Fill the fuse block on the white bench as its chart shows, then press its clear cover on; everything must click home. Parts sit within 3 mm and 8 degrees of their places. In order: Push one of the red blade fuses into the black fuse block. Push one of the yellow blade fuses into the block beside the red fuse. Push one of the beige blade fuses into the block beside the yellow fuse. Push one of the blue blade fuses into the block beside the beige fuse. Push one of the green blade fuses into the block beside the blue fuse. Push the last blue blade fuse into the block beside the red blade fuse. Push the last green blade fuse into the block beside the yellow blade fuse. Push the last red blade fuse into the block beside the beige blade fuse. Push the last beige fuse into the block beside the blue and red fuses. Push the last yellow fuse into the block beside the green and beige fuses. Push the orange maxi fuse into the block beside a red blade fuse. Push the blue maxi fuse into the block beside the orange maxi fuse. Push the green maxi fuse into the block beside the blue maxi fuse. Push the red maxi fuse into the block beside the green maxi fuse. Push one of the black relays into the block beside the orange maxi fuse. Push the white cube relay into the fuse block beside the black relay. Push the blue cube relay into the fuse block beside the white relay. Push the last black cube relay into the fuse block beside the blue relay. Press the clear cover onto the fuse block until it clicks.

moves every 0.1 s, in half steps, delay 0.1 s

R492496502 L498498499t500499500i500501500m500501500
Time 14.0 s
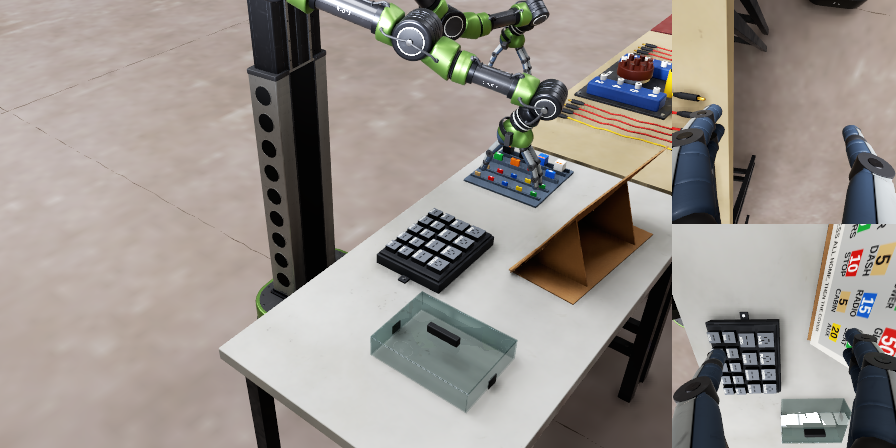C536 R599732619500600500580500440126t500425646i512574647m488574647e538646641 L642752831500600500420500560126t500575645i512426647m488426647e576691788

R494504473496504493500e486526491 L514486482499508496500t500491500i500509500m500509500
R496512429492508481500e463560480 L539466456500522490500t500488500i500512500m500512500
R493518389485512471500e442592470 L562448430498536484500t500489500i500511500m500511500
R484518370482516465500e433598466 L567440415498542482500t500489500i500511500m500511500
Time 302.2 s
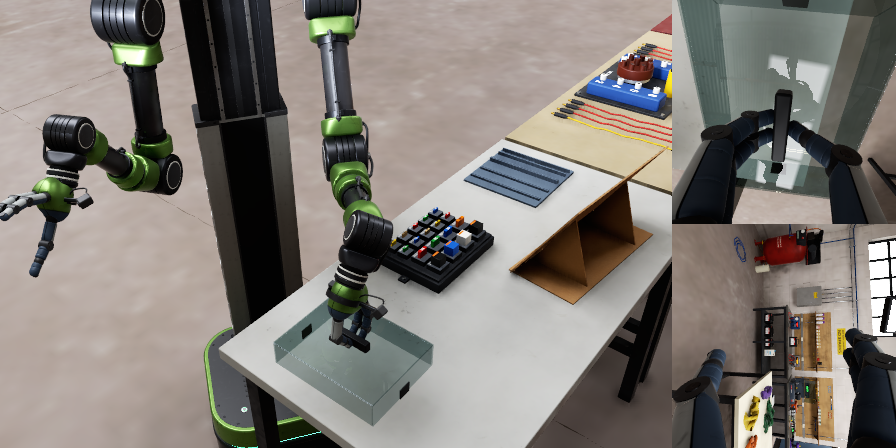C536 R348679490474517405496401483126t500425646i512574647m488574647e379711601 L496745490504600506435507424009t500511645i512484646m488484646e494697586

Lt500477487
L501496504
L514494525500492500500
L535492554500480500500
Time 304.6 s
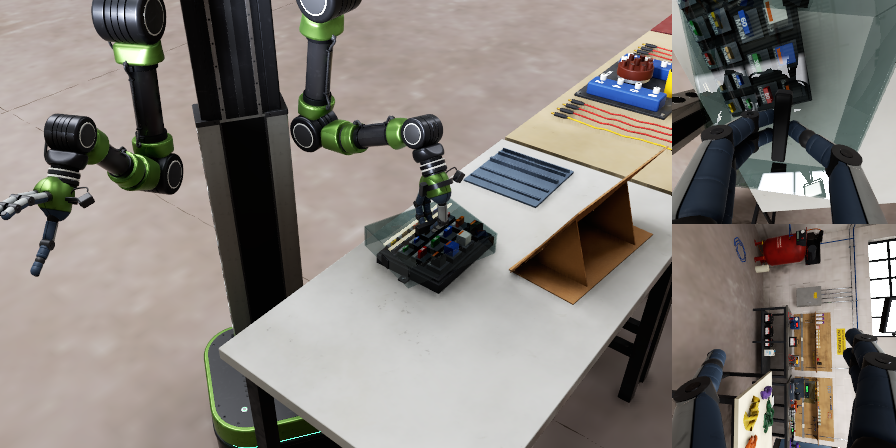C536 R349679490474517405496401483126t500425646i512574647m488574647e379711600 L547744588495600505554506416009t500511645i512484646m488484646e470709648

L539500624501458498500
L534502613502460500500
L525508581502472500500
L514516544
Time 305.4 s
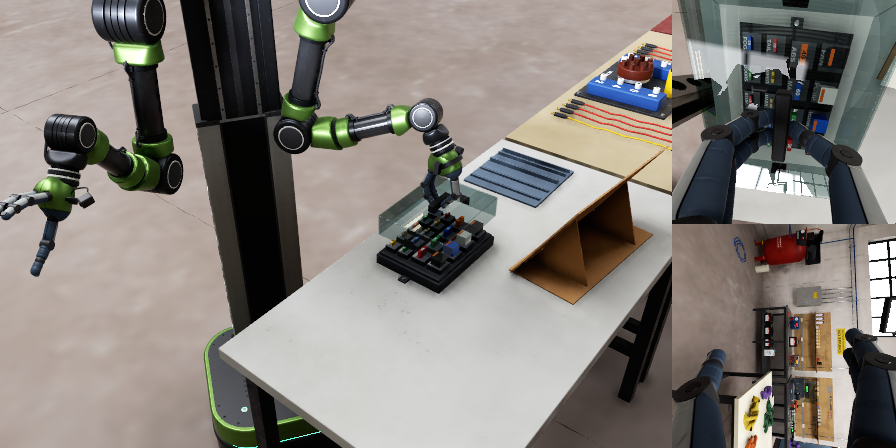C536 R349679490474517405496401483126t500425646i512574647m488574647e379711600 L554747612494600504576507435009t500511645i512484646m488484646e462708643

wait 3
L499498502
hold
hold
L495506495500502500500
L491518488502502500500
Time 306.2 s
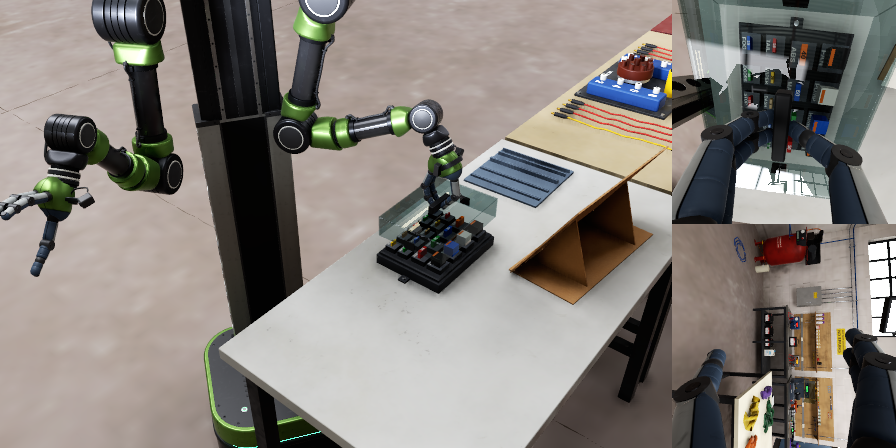C536 R349679490474517405496401483126t500425646i512574647m488574647e379711600 L554747611495600504575507435009t500511645i512484646m488484646e462708643

L491540488
L495556495
L498554500
L499540502
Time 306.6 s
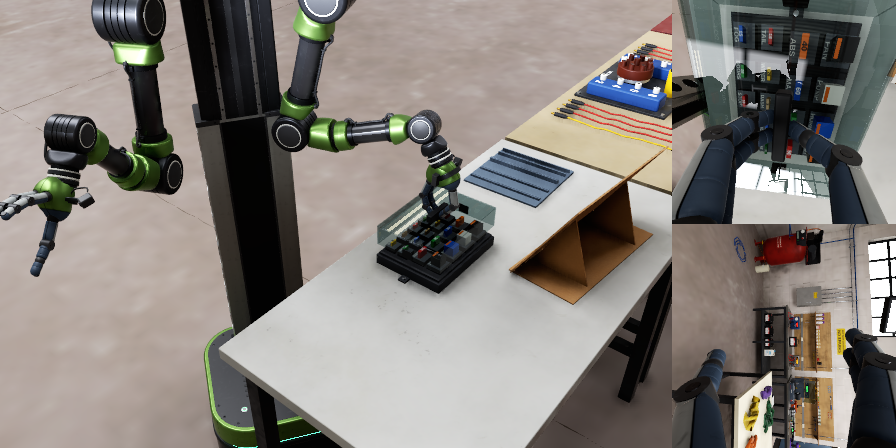C536 R349679490474517405496401483126t500425646i512574647m488574647e379711600 L553755610495600505575507434009t500511645i512484646m488484646e461707645

L499524502
L499518502t500478489
L499514502
L500512502
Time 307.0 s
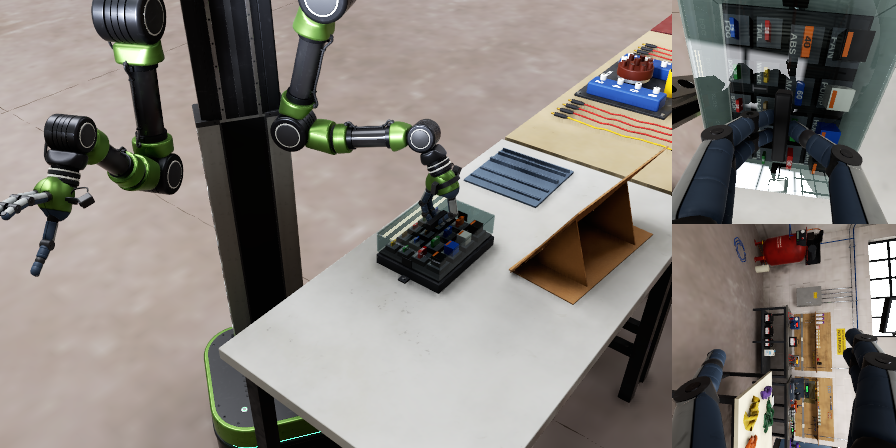C536 R349679490474517405496401483126t500425646i512574647m488574647e379711600 L553760610495600505575507434009t500511645i512484646m488484646e461707645

hold
hold
hold
hold
L499506502
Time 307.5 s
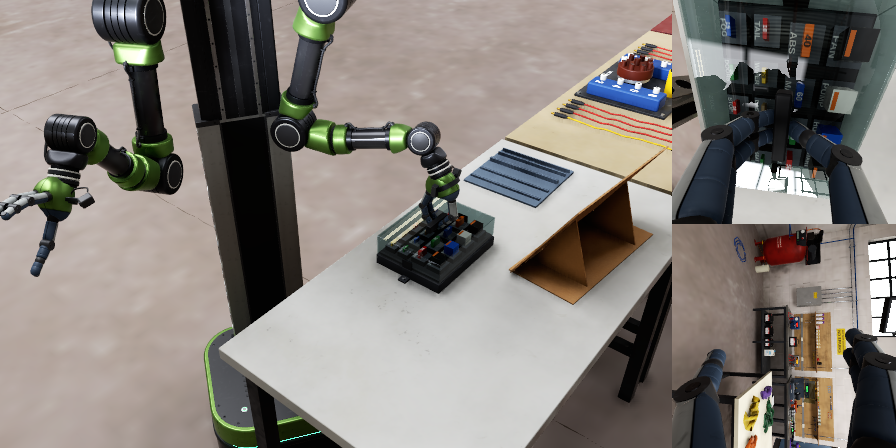C536 R349679490474517405496401483126t500425646i512574647m488574647e379711600 L553761610495600505575507434009t500511645i512484646m488484646e461707645

L497514503
L495520505
L493524506
L491530506
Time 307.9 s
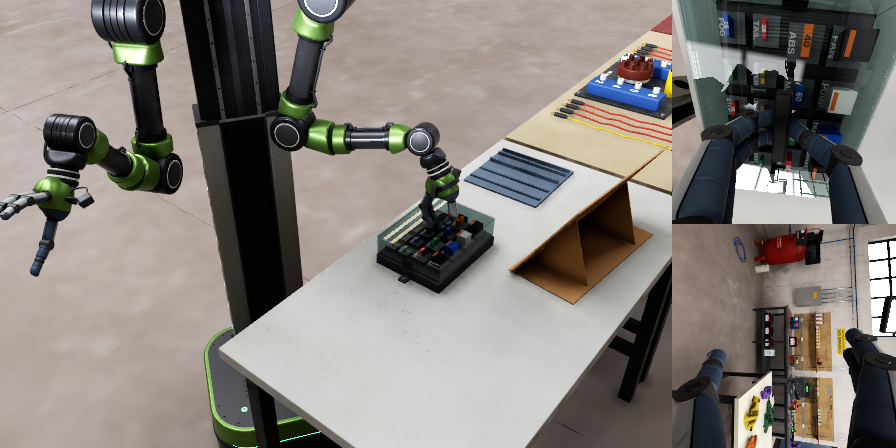C536 R348679490474517405496401483126t500425646i512574647m488574647e379711600 L553762610496600504575506434009t500511645i512484646m488484646e460707645

L491534506t500476486i500520491m500520491
hold
L491530506
L493522506
